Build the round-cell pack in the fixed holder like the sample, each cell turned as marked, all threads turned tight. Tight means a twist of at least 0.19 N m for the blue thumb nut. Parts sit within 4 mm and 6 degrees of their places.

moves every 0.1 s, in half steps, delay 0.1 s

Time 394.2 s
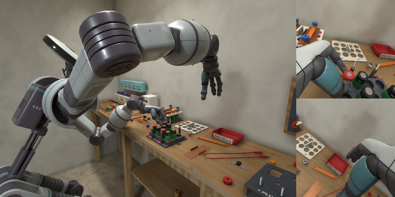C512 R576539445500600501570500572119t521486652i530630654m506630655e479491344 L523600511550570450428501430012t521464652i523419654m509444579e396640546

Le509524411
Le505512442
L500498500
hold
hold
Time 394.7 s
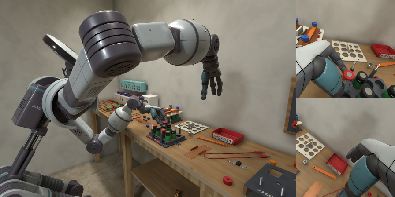C512 R576539445500600501570499572119t521486652i530630654m506630655e479491344 L523600511550571450428501430012t521464652i523419654m509444579e397645529

hold
Lt504482495i503518494
Lt501493498i501508498
L500500500t500501500i500499500
hold
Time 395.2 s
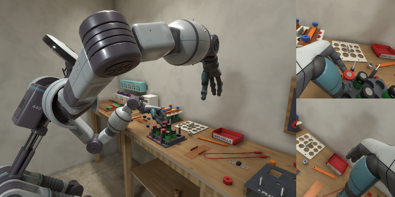C512 R576539445500600501570500572119t521486652i530630654m506630655e479491344 L523600511550571450428501430014t522466652i523418654m509444579e397645529

Li500499500
Lt500501500
Lt500502500i500498500
Lt500504500i499496500
hold
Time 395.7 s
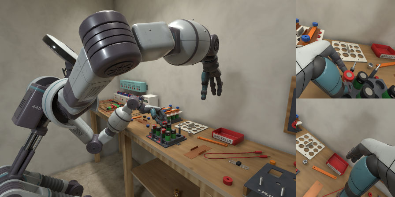C512 R576539445500600501570500572119t521486652i530630654m506630655e479491344 L523600511550571450428501430018t521468653i523415655m509444579e397645529

Lm500501502
Li500499500m500501507
L500494500t500501501m500502509e504496509
L500484500m500501509e509490526
L492470509m499500507e510478557
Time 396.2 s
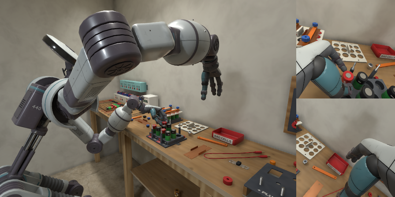C512 R576539445500600501570500572119t521486652i530630654m506630655e479491344 L523599511550570450428501430021t521471653i522413655m509446586e397644529

L481458519m499500503e506464592
L462456540m500500503e489456624
L446458562m500500502e471466613
L431468578e455486580
L421476585m500499501e442498560
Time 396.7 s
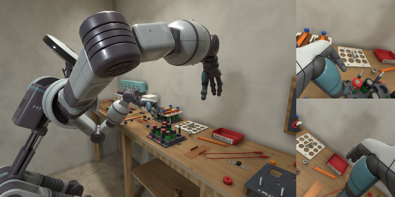C512 R576539445500600501570499572119t521486652i530630654m506630655e479491344 L512587523551570450429502430021t521471654i522412655m509446592e393636557

L418486587501502502500e431504555
L417492590504504502500e424502556
L417496590513508501500e417496563
L417496590523512498500e409486572
L418496587535518497500
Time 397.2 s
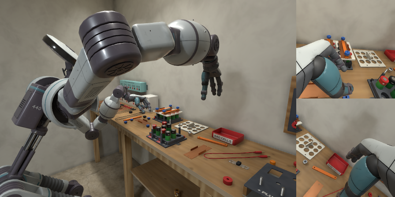C512 R576539445500600501570499572119t521486652i530630654m506630655e479491344 L490585547549575455425509434021t521471654i522412655m509446593e372635573

L418496587542522496500
L418498587546522496500
L418500585546522496500
L418502585546524496500
L418504585546524496500
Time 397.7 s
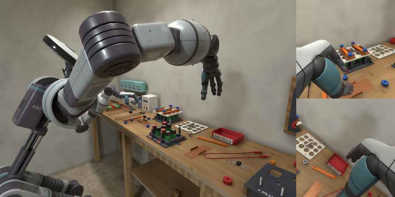C512 R576539445500600501570499572119t521486652i530630654m506630655e479491344 L468585571545587480415535461021t521471654i522412655m509446593e339626591

L415504584546522496500
L415506584546522496500
L417508586546524496500
L417510586546524496500
L415512584546522496500
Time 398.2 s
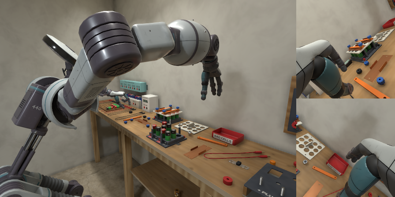C512 R576539445500600501570499572119t521486652i530630654m506630655e479491344 L447586593547588507412547495021t521471654i522412655m509446593e308614596

L415512584546522496500e363420482
L420512581544522495500e376420477
L426514574539520496500e394422474
L429516572540518498500e424462464
L428516575540518498500e452516451
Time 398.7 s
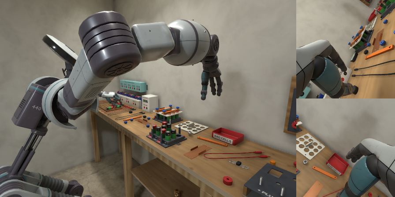C512 R576539445500600501570499572119t521486652i530630654m506630655e479491344 L426589615554578531417545532021t521471654i522412655m509446593e272593591

L426520574540520498500e468542446
L422522577543520498500e480550445
L420526581546520499500
L419530582548522497500
L419536582548522497500
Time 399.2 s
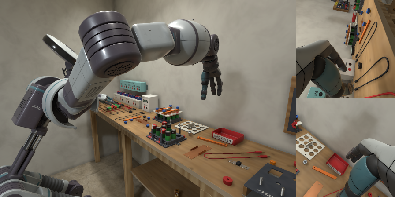C512 R576539445500600501570499572119t521486652i530630654m506630655e479491344 L404594639566557549429526565021t521471654i522412655m509446593e264606574

L425542577545522497500
L435548570542520499500
L453542551532514499500
L471530531520510500500e508514494
L488516514511504502500
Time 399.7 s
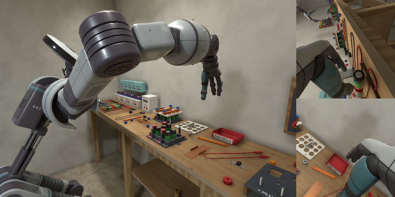C512 R576539445500600501570499572119t521486652i530630654m506630655e479491344 L389602655576538553441505581021t521471654i522412655m509446593e268616568

hold
hold
L500502497
hold
L502508499500502503500
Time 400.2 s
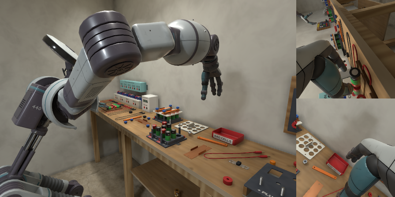C512 R576539445500600501570500572119t521486652i530630654m506630655e479491344 L388603655576537553442502581021t521471654i522412655m509446593e268617568

L503516500
L503524500501502502500
L503528500501502502500
L502524499
L502516499t500497500i500502500
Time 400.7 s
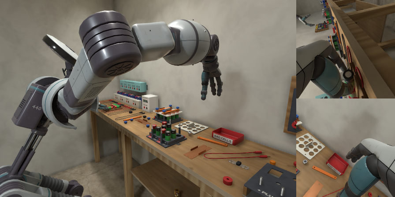C512 R576539445500600501570500572119t521486652i530630654m506630655e479491344 L389609655576538552443501582021t521471654i522412655m509446593e269618567

L500510500t500494500i500505500
Lt500494500
Lt500494500i500505500
Lt501500500i501505500
Lt501495499i501504499
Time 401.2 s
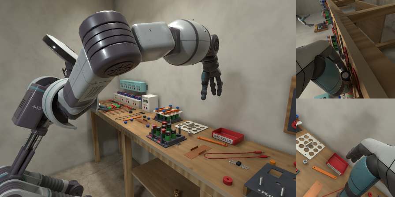C512 R576539445500600501570500572119t521486652i530630654m506630655e479491344 L389610655576538552443501582014t521466654i523417655m509446593e269619567

Lt502486496i502513496m500500497
Lt502476493i503521494m500501496
Lt502481494i502517495
Lt501489497i501510498m500500496
Lm500500496
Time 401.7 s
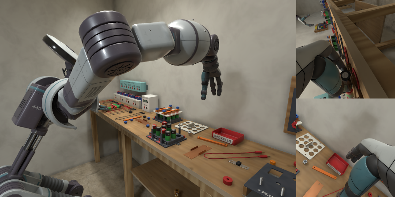C512 R576539445500600501570500572119t521486652i530630654m506630655e479491344 L389610655576538552443501582012t521465653i523418655m509446589e269619567

Lt502489498m500500496
Lm500500496
hold
Lm500500496
L502496499
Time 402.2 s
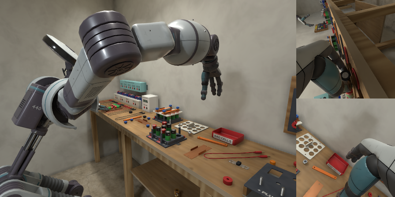C512 R576539445500600501570500572119t521486652i530630654m506630655e479491344 L389610655576538552443501582012t521465653i523418655m509446583e269619567

L505486496501500502500m500500497
L514470485496500505500
L528456470493500510500m500499498
L548448450489500515500t501488497i502512497m500498499e480438544
L565446433485500521500
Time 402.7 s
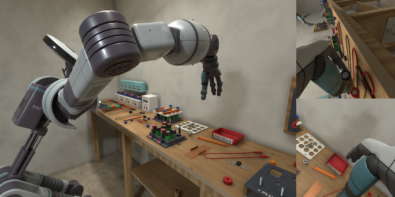C512 R576539445500600501570500572119t521486652i530630654m506630655e479491344 L395602649573546551443500582013t522465653i523418655m509445579e266611573

L575452420482500523500t501485496i502514496
L581460414482502523500t501483495i502516495
L572470422485502521500t501480494i503519494e515416568
L558478437487502517500t501478493i503521493e514414559
L547484449489502513500t502476493i504523493e517426550
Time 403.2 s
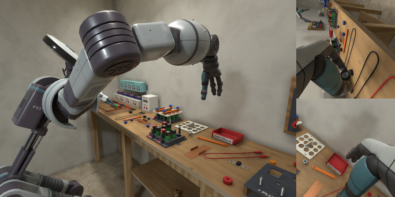C512 R576539445500600501570500572119t521486652i530630654m506630655e479491344 L413594629561567543442500582012t521464653i523418654m509444579e268586591

L545484452489502513500e532462544
L549484449489502513500
L554484448489502513500
L553486447488500514500
L558484440486500515500
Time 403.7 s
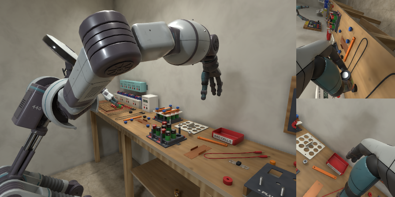C512 R576539445500600501570500572119t521486652i530630654m506630655e479491345 L425591615551578536442500581012t521464653i524418655m509444579e283585602

L567482429486500518500
L576482422485502521500
L582480415484502522500
L585480413482500523500
L585480413483500525500
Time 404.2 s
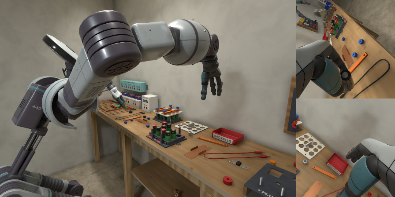C512 R576539445500600501570500572119t521486652i530630654m506630655e479491345 L445587593535591524442501581012t521464653i524418655m509444579e319591612

L584482411482500526500
L585482410481500524500
L587484412482500523500
L587486412482500523500
L585486410482500523500
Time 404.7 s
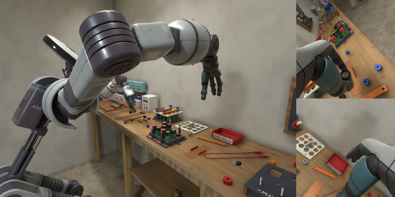C512 R576539445500600501570500572119t521486652i530630654m506630655e479491345 L467583569512599508441500581012t521464653i524418655m509444579e359589613

L584486411482500523500
L585488413484500522500
L587488412484500522500
L587488412482500523500
L587490412482500523500e610478447
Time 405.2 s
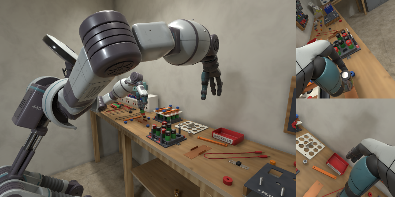C512 R576539445500600501570500572119t521486652i530630654m506630655e479491345 L490580545489599492441500581012t521464653i524418655m509444579e394585602

L584492411484500522500e595454457
L585492413485498521500e589450455
L585492413486498518500e591462441
L584494411489500513500
L583494410493500508500
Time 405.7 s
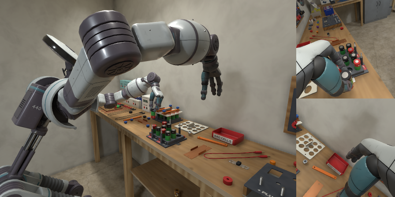C512 R576539445500600501570500572119t521486652i530630654m506630655e479491344 L510578522470593479441499581012t521464653i524418655m509444579e415576590

L583492407e569442445
L581494408t504477492e556408461
L581494411e550390461
L579500412e554394445
L577504416e550408433
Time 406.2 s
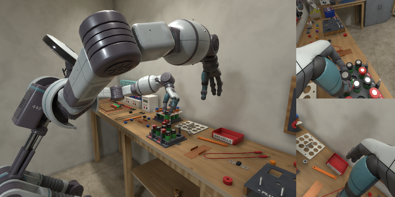C512 R576539445500600501570500572119t521486652i530630654m506630655e479491344 L534577495467592478442499581012t521464653i524418655m509444579e438552570

L568506428e545428430
L549506449e531448445
L529504472e518470467
L513500491e506488488
hold
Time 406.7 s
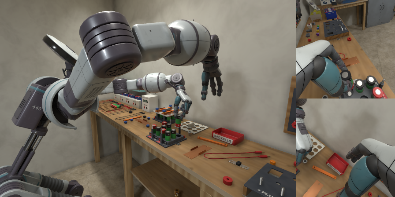C512 R576539445500600501570500572119t521486652i530630654m506630655e479491344 L545578482468592478441499581012t521464653i524418655m509444579e446540556

L500500503499498498500
hold
L500500500
L500500500
L500506500500500497500
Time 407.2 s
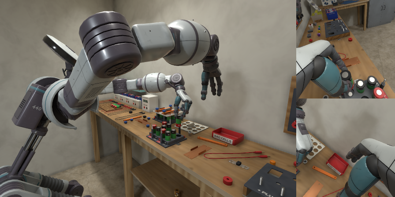C512 R576539445500600501570500572119t521486652i530630654m506630655e479491344 L545578483469592477441500580012t521464653i524418655m509444579e446540557

L498518501501500494500
L497532502501500492500
L498540501501500492500
L499544498502500493500e494516512
L500544500
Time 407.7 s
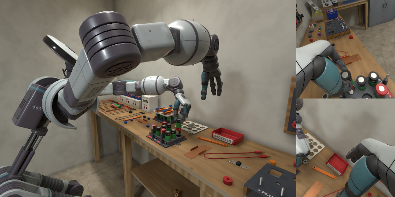C512 R576539445500600501570500572119t521486652i530630654m506630655e479491344 L545586483474594478441502581012t521464653i524418655m509444579e444544560

L498534501
L498520501
L500508500
hold
L500498500
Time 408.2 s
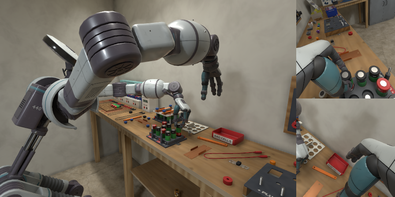C512 R576539445500600501570500572119t521486652i530630654m506630655e479491344 L545593483475594479441502581012t521464653i524418655m509444579e444547561

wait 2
L500500500
hold
L497502500
L497506500t504477493i503524492
L497512500
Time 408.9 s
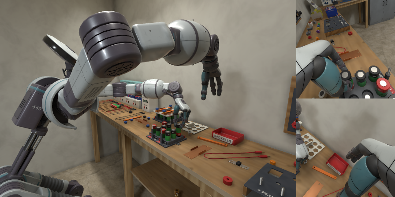C512 R576539445500600501570500572119t521486652i530630654m506630655e479491344 L545593483475594479441502580012t521464653i523418655m509444579e443548561

L500518500
L501520502
L503520500
L502516499
L500510500
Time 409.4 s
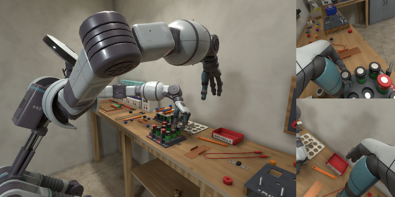C512 R576539445500600501570500572119t521486652i530630654m506630655e479491344 L545598483475594479441502580012t522464653i523418655m509444579e443550561

L498504501
hold
L500500500
hold
Lt503483496i503518495
Lt501494499i501506499
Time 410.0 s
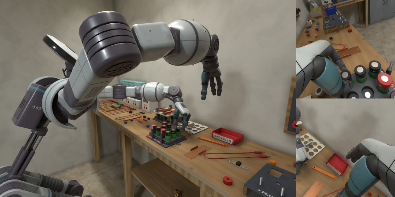C512 R576539445500600501570500572119t521486652i530630654m506630655e479491344 L545599483475594479441502580012t522464653i523418655m509444579e443551561

Lt500500499i500499500
Lt500500499
L500500500t500500499i500499500
Lt500501500
Lt500502500i500498499
Lt500506501i499495500m500501504
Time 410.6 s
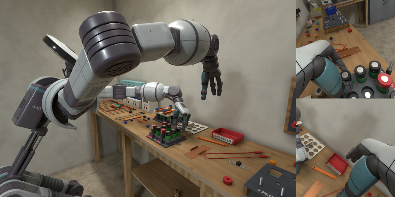C512 R576539445500600501570500572119t521486652i530630654m506630655e479491344 L545599483475594479441502580016t522467653i523416655m509444579e443551561

Lt500506501m500500507
Lt500504500i500498500m500500507
L500498500m500500507
L500492500i500501500m500501506
L497482502t500499500m500501506e496482505
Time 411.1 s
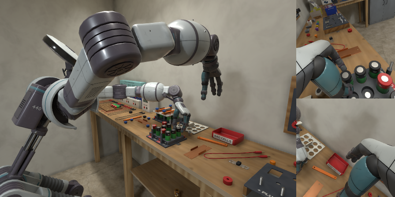C512 R576539445500600501570500572119t521486652i530630654m506630655e479491344 L545599483475594479441502580023t522472653i523412654m509445588e443551561

L489472515t500497500i500502500
L478464534t500491499i501507499m500500499
L458470561t499500500i500501500m500500501
L441478585e442488587
L430488601e431490595
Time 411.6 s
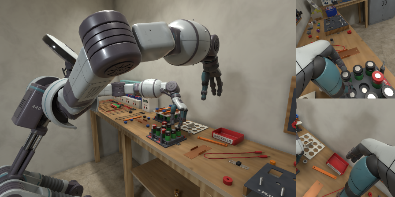C512 R576539445500600501570499572119t521486652i530630654m506630655e479491344 L538591492475595479441502580017t521468653i523414654m509446592e435547574

L425492604e424498593
L424496606e418508587
L424498606501500502500e417504580
L424500606502500499500e412500577
L422500604504500495500e401502575
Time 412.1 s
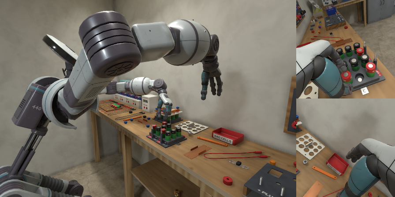C512 R576539445500600501570499572119t521486652i530630654m506630655e479491344 L518590520476595479440502580021t521471653i522413655m509446593e413547598

L421500605509500486500e394502572
L418500605513498481500e383496571
L418502605515498477500e372494566
L418502602517498473500e367496558
L420502601519498471500e362502549
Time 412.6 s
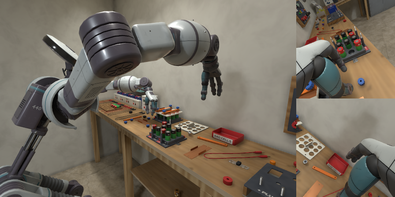C512 R576539445500600501570499572119t521486652i530630654m506630655e479491344 L499590545491599488440504580021t521471653i522413655m509446593e387546613

L420504601519498471500e362506539
L420504601517498473500e356508531
L418506602517498473500e357512521
L418504602517500473500e357514511
L420506601517498473500e357518501
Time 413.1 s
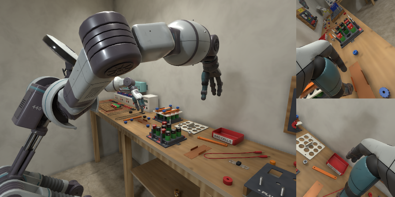C512 R576539445500600501570499572119t521486652i530630654m506630655e479491344 L477591576522597507440508579021t521471653i522413655m509446593e341549624

L420508601517498473500e360518491
L420508601519498471500e358516482
L420508601519498471500e362514474
L420510601517498473500e372512467
L421510602517498473500e380512461
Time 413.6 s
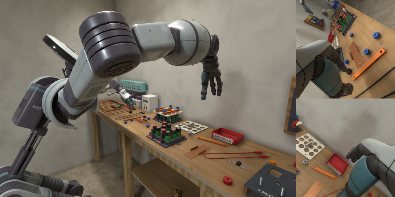C512 R576539445500600501570499572119t521486652i530630654m506630655e479491344 L456592604546586523441511580021t521471653i522413655m509446593e304553618

L423510601519498471500e389510457
L423512601519498471500e398504456
L422512604518498470500e407502454
L422514604517498473500e422498458
L422514604517498475500
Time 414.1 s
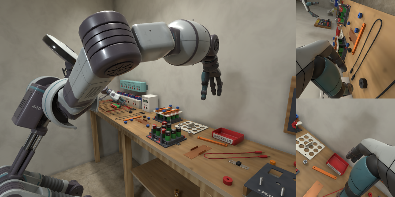C512 R576539445500600501570499572119t521486652i530630654m506630655e479491344 L437594629565568535443513581021t521471653i522413655m509446593e281554609

L424512603513498481500
L425512604509498489500
L425512604504498495500
L427512603
L425514604e500498500
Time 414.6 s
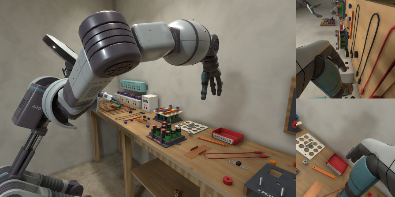C512 R576539445500600501570499572119t521486652i530630654m506630655e479491344 L417597657573554541444514581021t521471653i522413655m509446593e270554602

L427516603e510502507
L430516598e514508509
L436520589e517510510
L452518567e516510508
L470514544e515516507
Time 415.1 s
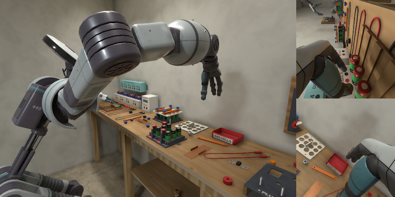C512 R576539445500600501570499572119t521486652i530630654m506630655e479491344 L396601686574554541444515581021t521471653i522413655m509446593e273556604

L487508519e507510502
hold
L500500500
L500500500
L500502500
